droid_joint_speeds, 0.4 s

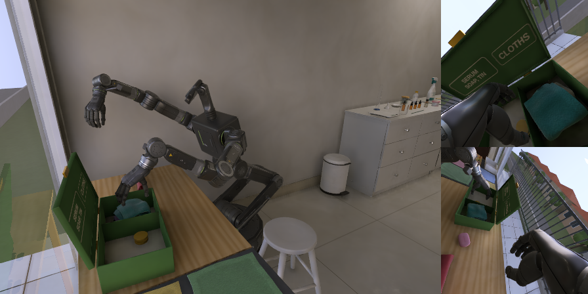R joints 143 13 -108 28 -46 83 151, 695 -133 1073, 0 0 -100, 68 74 0, 28, tips 15 26 124, 21 68 126, 4 68 125, -13 69 122, -28 71 109. L joints 95 38 -40 72 55 -88 10, 711 315 873, 0 0 -100, -99 14 0, 78, tips 15 0 124, 21 -93 125, 4 -93 125, -13 -93 122, -28 -95 107. Torso joints 98. Base. Camera 978 1249 1419, -56 -75 -35, -80 60 -1

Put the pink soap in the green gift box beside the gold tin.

[0.00, 0.00, 0.00, 0.00, 0.00, 0.00, 0.00, 0.71, 0.000, 0.000, 0.000, 0.000, 0.000, 0.000, 0.000, 0.000, 0.000, 0.000, 0.000, 0.000, 0.000, 0.000, 0.000, 0.02, -0.23, -0.10, 0.45, -0.23, -0.32, 0.74, 0.19, 0.000, 0.000, 0.000, 0.000, 0.000, 0.000, 0.000, 0.000, 0.000, 0.000, 0.000, 0.000, 0.000, 0.000, 0.000, 0.000, 0.000, 0.000, 0.000]
